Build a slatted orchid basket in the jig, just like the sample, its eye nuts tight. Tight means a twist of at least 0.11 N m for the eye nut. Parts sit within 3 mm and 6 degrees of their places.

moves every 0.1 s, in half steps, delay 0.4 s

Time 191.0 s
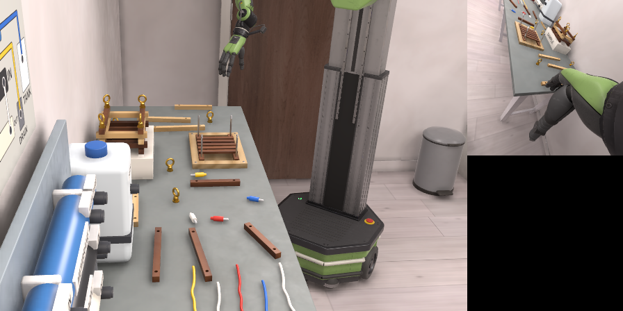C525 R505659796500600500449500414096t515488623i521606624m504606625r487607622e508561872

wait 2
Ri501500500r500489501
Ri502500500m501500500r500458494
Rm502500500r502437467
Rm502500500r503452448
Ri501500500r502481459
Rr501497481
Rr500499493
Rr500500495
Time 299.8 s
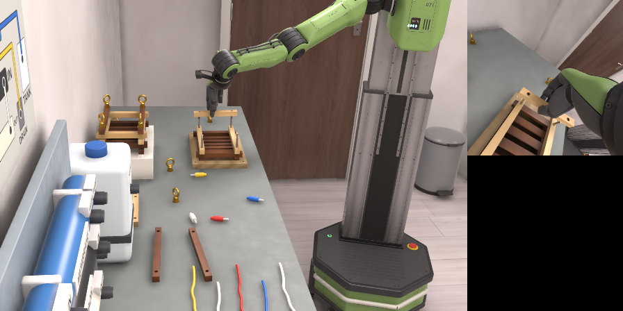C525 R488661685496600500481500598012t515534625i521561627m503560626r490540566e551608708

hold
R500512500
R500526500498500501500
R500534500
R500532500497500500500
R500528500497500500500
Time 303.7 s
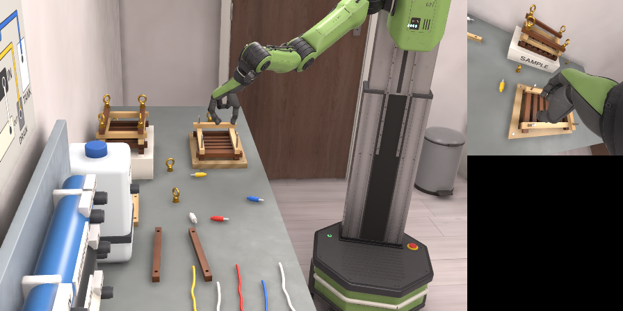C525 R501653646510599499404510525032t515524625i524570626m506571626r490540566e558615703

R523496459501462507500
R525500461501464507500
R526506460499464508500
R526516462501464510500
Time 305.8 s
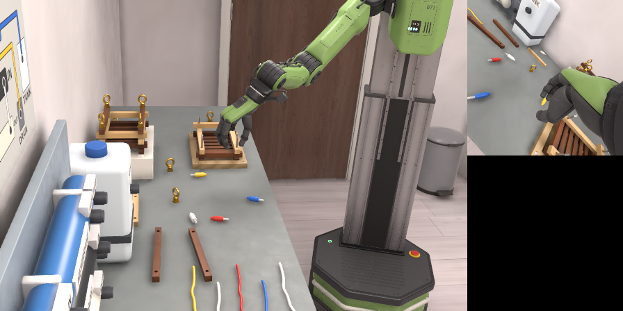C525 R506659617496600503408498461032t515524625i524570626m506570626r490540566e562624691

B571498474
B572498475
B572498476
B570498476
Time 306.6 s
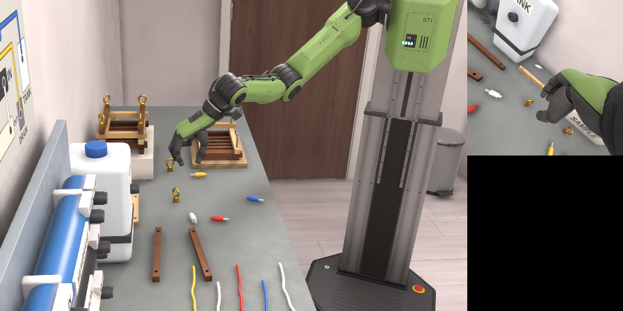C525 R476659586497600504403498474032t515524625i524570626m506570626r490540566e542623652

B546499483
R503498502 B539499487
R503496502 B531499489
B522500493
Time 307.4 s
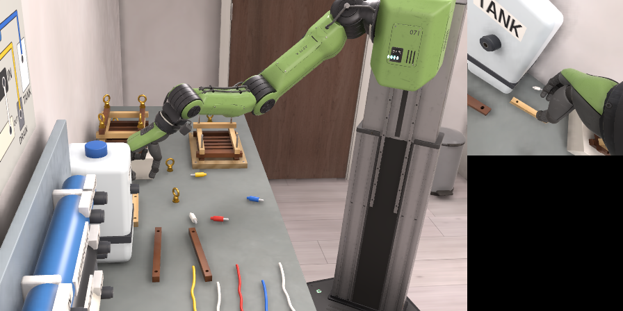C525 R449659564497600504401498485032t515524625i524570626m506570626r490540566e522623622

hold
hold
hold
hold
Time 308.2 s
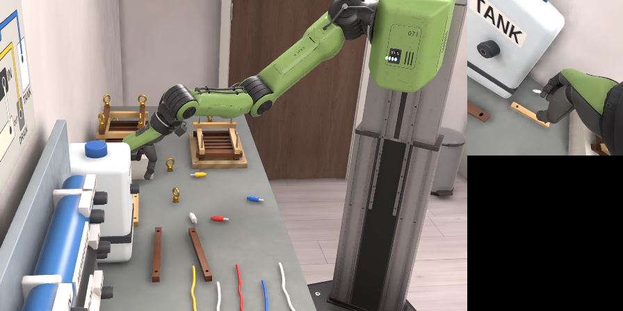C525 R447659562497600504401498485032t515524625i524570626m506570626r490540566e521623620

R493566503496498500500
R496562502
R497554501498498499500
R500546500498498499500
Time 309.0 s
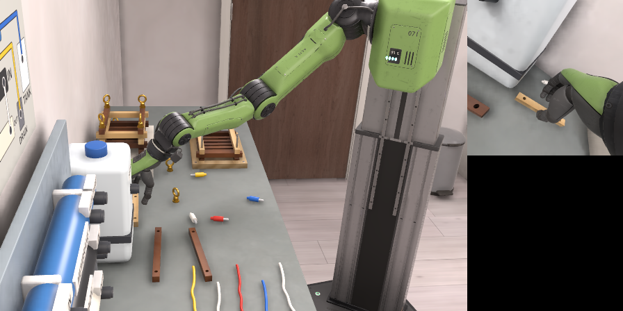C525 R445680563499600501401499484029t515525625i524568626m506569626r490540566e523625619

hold
hold
Rt500507500i498497500m498496500
Rm498497500
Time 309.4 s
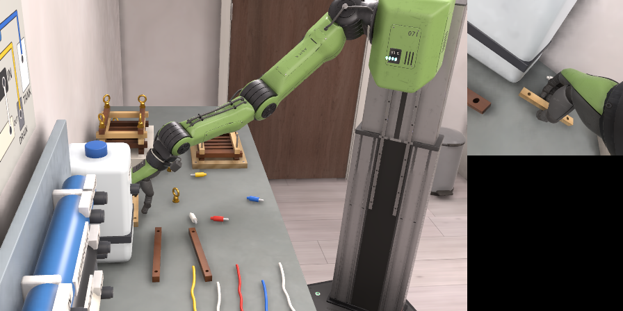C525 R445685563500600500401500483029t515525625i524568626m506569626r490540566e523625617

Rt500507500m498497500
Rt501506500i499497500m499497500
hold
Ri500497500m500497500
Ri500497500m500497500
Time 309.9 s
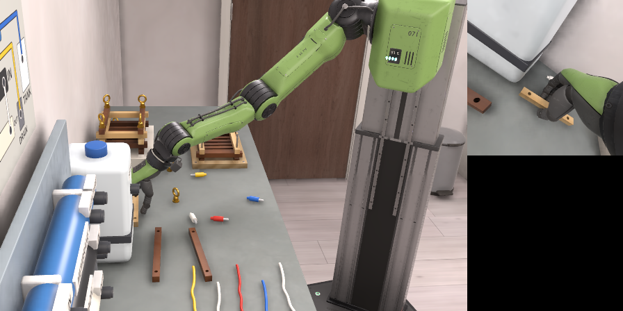C525 R445685563500600500401500483022t515530625i522566626m505566626r490540566e523625617

Rt500503499
Rt499503499i500497500m500497500
Rm500496500
Rt499504499i500497500
R500500500t499505498i500496499m501494498
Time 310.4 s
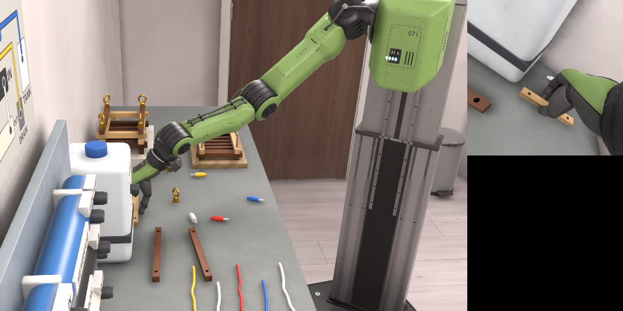C525 R445685563500600500401500483014t516534625i521563626m504563626r490540566e523625617

R500496500t499506498m501494497
R500476500502502501500
R498450499
R497424501502504504500
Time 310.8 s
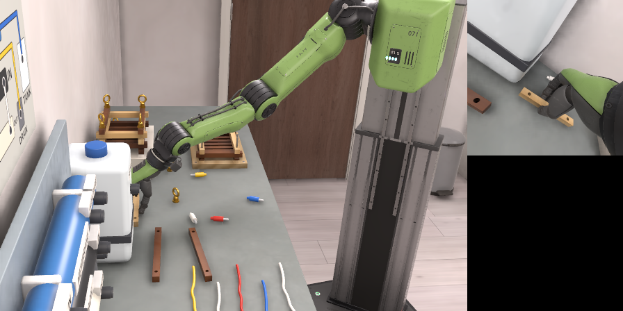C525 R445685563500600500401500483013t515534625i521562626m504561627r490540566e523625617

R500406504502508504500t499504499m500497498
R505398515501512506500t499507499m499496498
R511398524498516506500m499495497
R521404537496522507500t498508499m500494498
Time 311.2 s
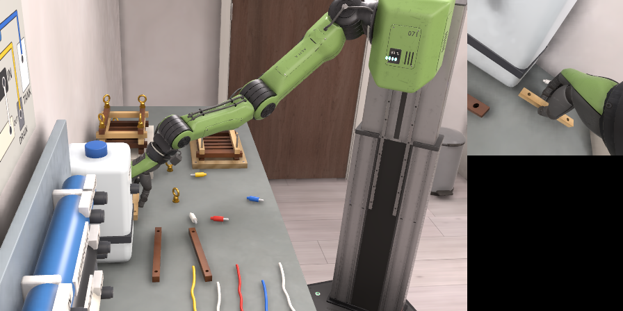C525 R444678563499600501401499484012t515533625i522561626m504560626r490540566e523625618

R535410546495528508500t499511498
R548422555492530509500t499511497
R559430557490530512500
R566438557490530512500
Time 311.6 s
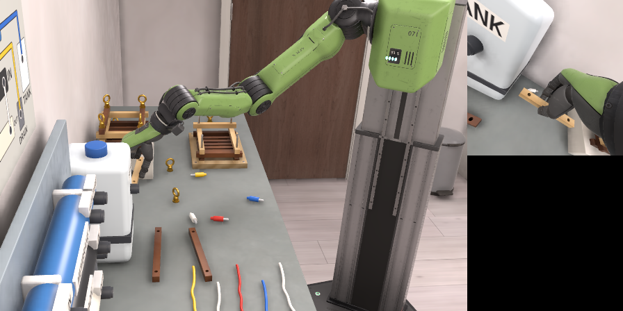C525 R446657567494600501400494494012t515533625i522561626m503559625r490540566e520624624

R571444555490528512500
R569454552490524512500
R561464542491520511500
R537480524
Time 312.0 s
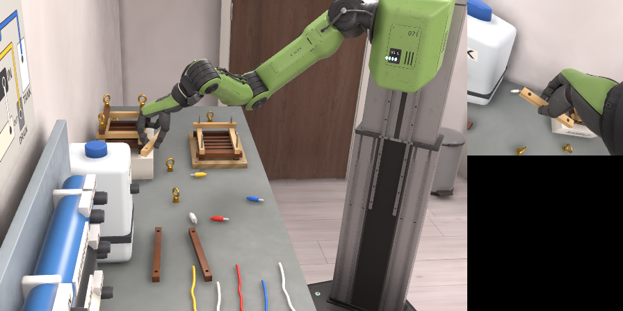C525 R456641578485599496402486516012t515534625i522561626m503560626r490540566e518625636

hold
R500502500
hold
hold
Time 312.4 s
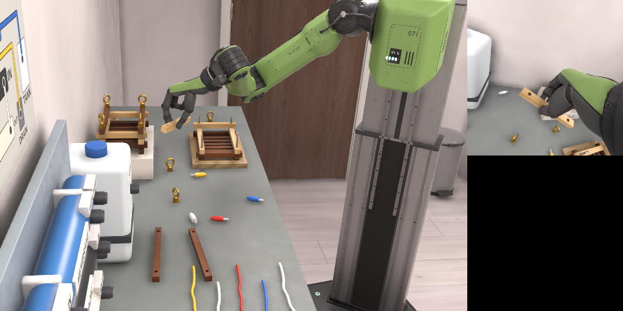C525 R469631588476597491408480532012t515534625i522561626m503560626r490540566e517624648

hold
B500500504
B500500514
B500500528
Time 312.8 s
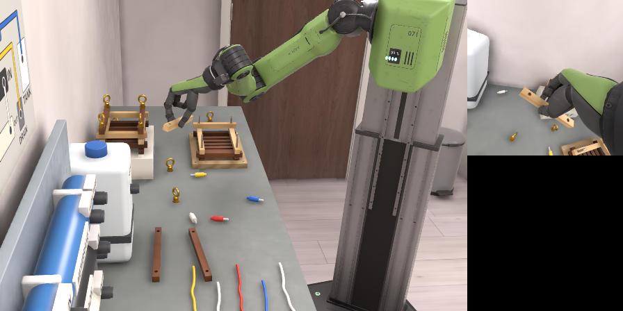C525 R469631588476597492408480533012t515534625i522561626m503560626r490540566e517624649

R502498497 B500500543
B500500555
R502500497 B500500565
R501500498 B500500571
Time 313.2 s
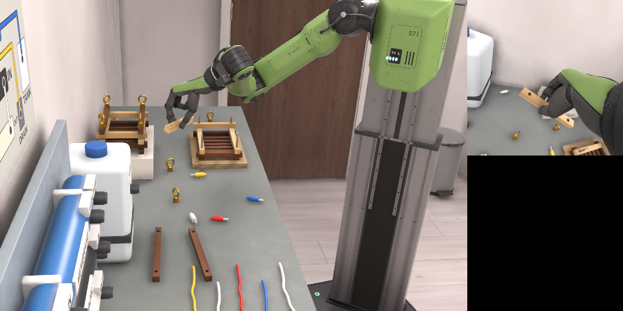C525 R470631585477597491407480530012t515534625i522561626m503560626r490540566e517624647

B500500574
R501498499499500501500 B500500574
B500500571
B500500564
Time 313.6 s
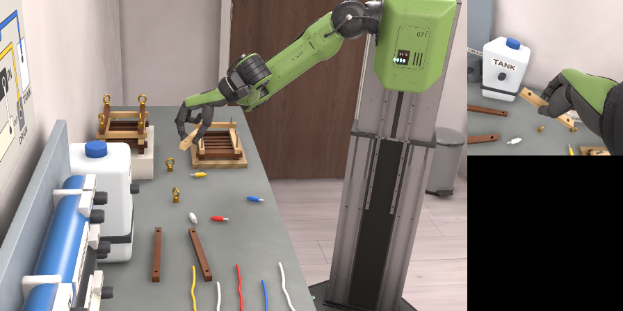C525 R482631558479597487403480514012t515534625i522561626m503560626r490540566e517624630

B500500554
R499500503 B500500542
B500500528
B500500513
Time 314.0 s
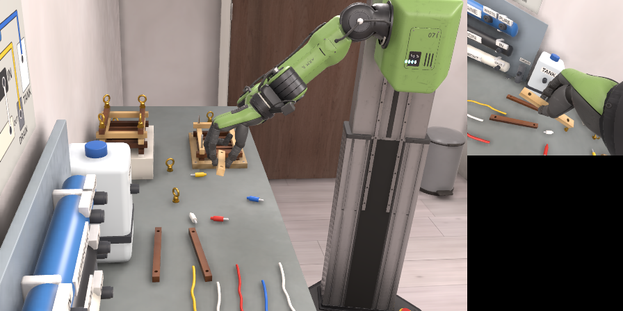C525 R503631529482597482402480493012t515534625i522561626m503560626r490540566e522624606

R498500501 B504500503
B513500499
B525500499
B536500500
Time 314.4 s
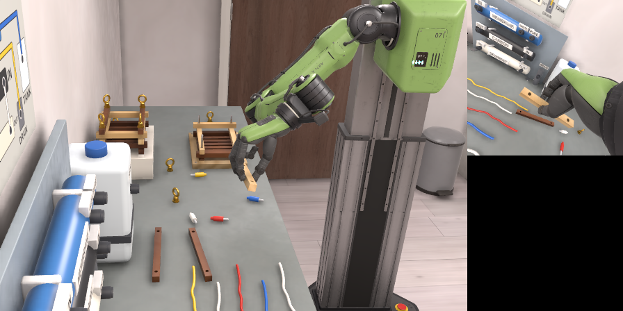C525 R516631516483597480404480483012t515534625i522561626m503560626r490540566e527624593

B545500500
B554500500
B560500500
B564500500
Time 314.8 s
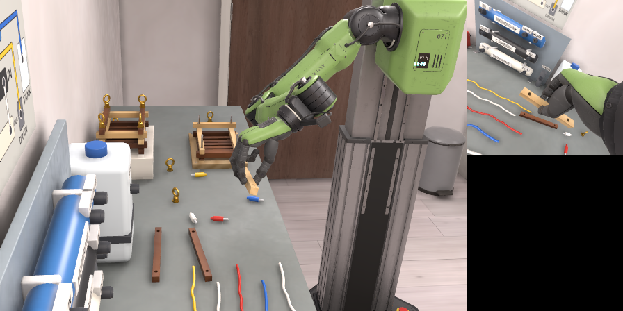C525 R516631510483597480404480483012t515534625i522561626m503560626r490540566e528624587

B567500500
B569500500
B567500500
B564500500
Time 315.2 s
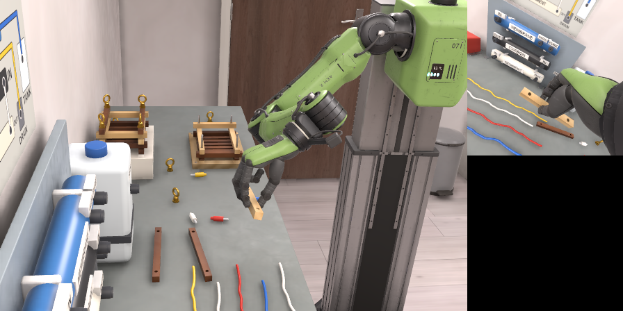C525 R518631486483597480404480483012t515534625i522561626m503560626r490540566e529624566

B558500500
B551500500
B542500500
B532500500
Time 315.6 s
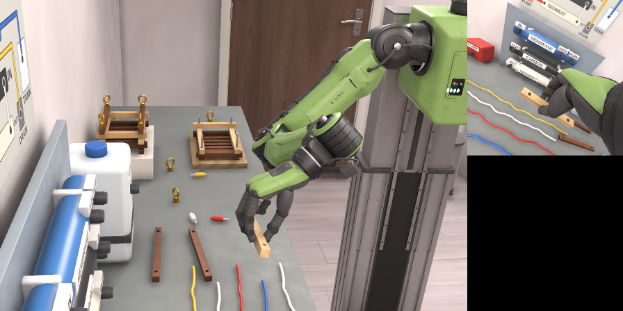C525 R520631457483597480404480483012t515534625i522561626m503560626r490540566e531624537

B521500500
B510500499
B503500497
B500500492
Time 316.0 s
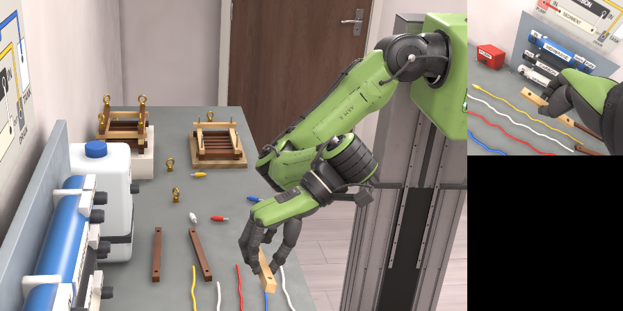C525 R522632436483597481404480482012t515534625i522561626m503560626r490540566e533624515

B500500484
B501500476
R500500500500502500500 B502500468
B502500462
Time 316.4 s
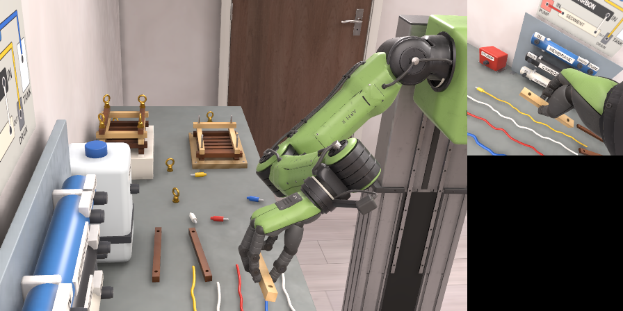C525 R521631433483597480404480483012t515534625i522561626m503560626r490540566e533624509

R499498503 B503500455
B503500449
B504500443
B504500438
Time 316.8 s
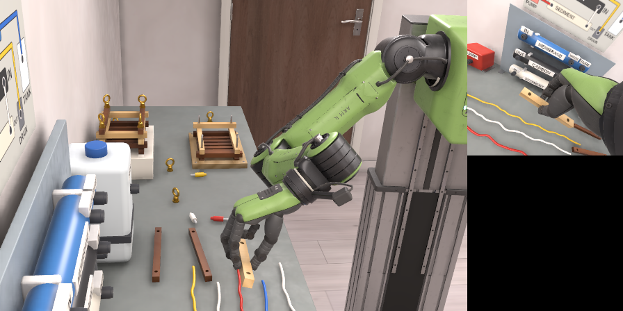C525 R512631442482597482402480491012t515534625i522561626m503560626r490540566e530624516

R500500500 B504500433
B504500428
R500500503 B505499424
B505499421
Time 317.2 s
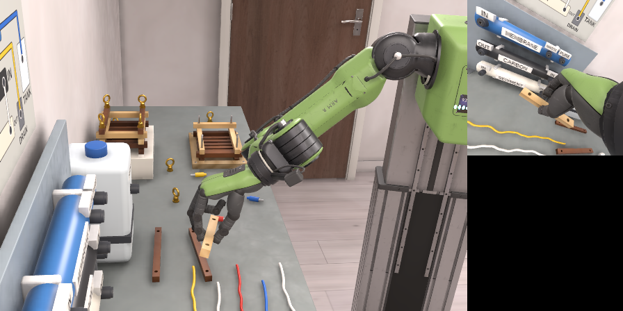C525 R496631461479597485402480506012t515534625i522561626m503560626r490540566e525624530

B505499419
B505499416
B505499415
B505499414
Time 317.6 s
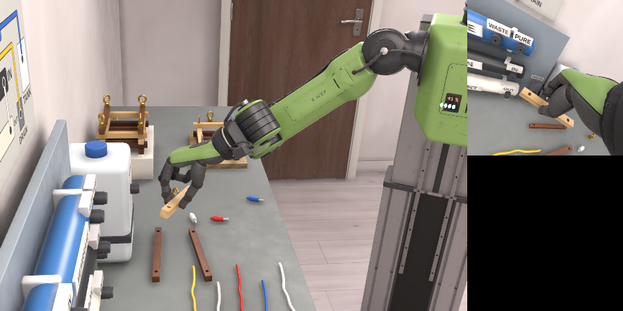C525 R478631491476597490406480527012t515534625i522561626m503560626r490540566e522624552

B505499414
B505499414
B505499415
B505499417
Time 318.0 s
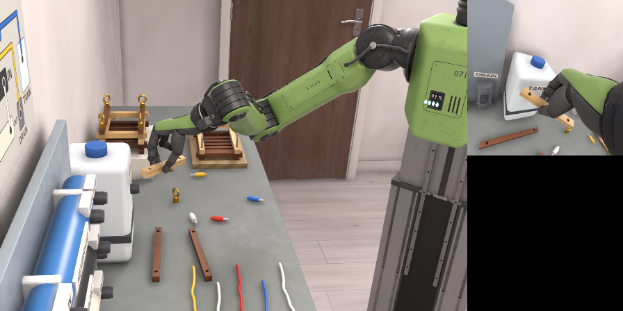C525 R466631529475597496416480550012t515534625i522561626m503560626r490540566e524624577

B505499420
B505499423
B504499426
B504499430
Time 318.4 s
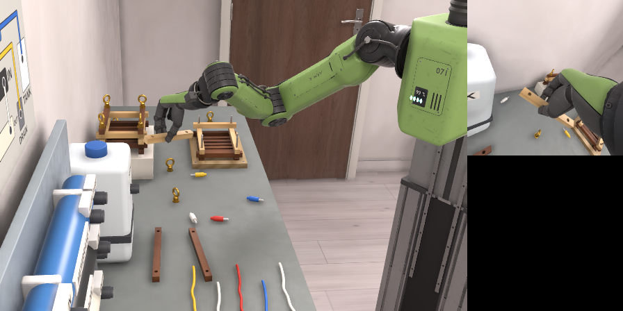C525 R465631570474597502431480569012t515534625i522561626m503560626r490540566e533624602

B504499435
B503499441
B503499447
R500498498 B503499452
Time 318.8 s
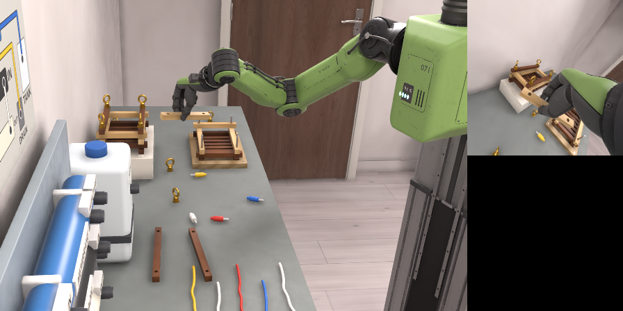C525 R472631606476597508448480583012t515534625i522561626m503560626r490540566e545624622

B502499458
B501499465
B501499472
B501499480
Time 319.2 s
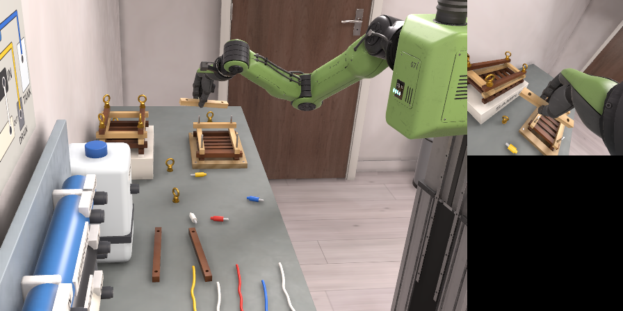C525 R483631632477597512463480591012t515534625i522561626m503560626r490540566e559624636

R499500498 B501499487
R499500496
hold
hold
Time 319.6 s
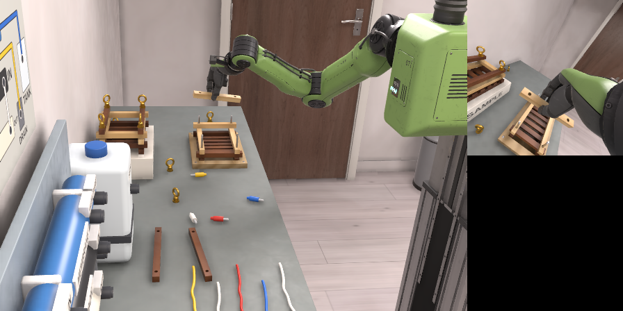C525 R491631645478597514472480594012t515534625i522561626m503560626r490540566e567624642

hold
hold
R499522498496502495500 B500500500
R499546496492504490500
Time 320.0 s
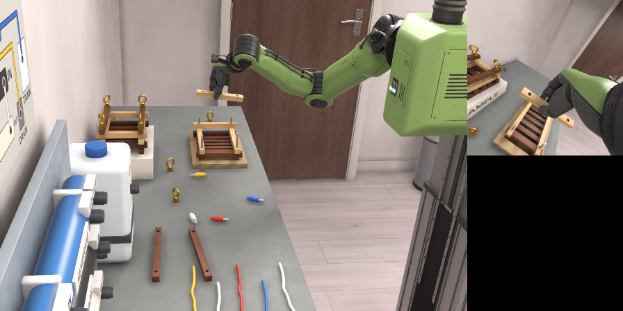C525 R492631647479597514473480594012t515534625i522561626m503560626r490540566e569624643

R500566496489506487500
R500574496488508485500
R500578496487510484500
R500574496487508484500
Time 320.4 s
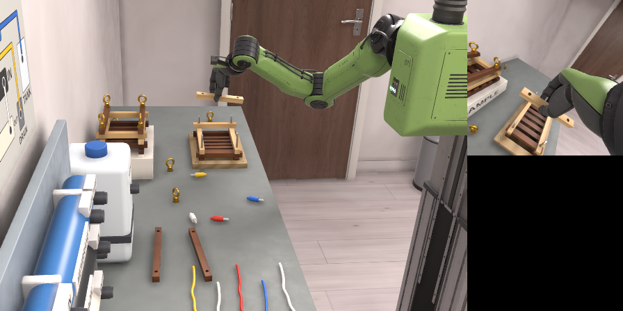C525 R492634646481597513474483595012t515534625i522561626m503560626r490540566e569625643

R500560496490506487500
R499542498493504492500
R499524498
R502510499499502498500
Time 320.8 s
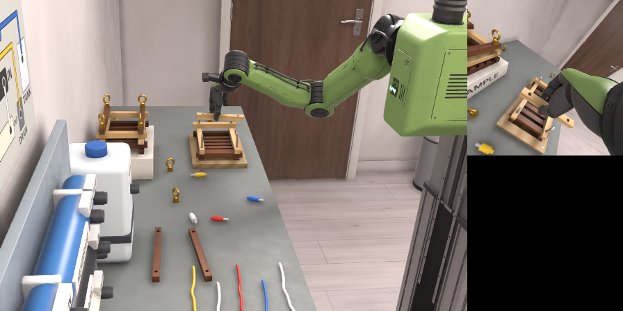C525 R492650645493600504478494597012t515534625i522561626m503560626r490540566e569630637

R502504499
hold
R500500500500500500500
hold
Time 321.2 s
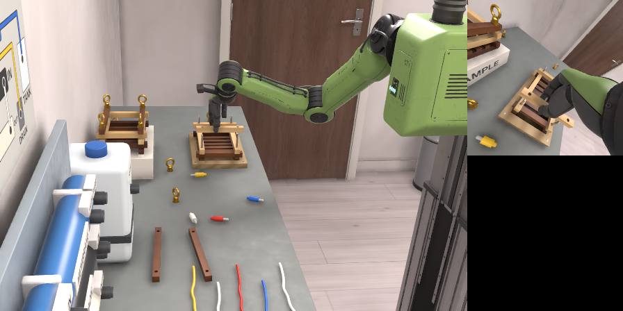C525 R492658645498600500481500598012t515534625i522561626m503560626r490540566e568632634

hold
R498502501
R499506503
R499510503
R500512500
R500514500
R500512500500500500500
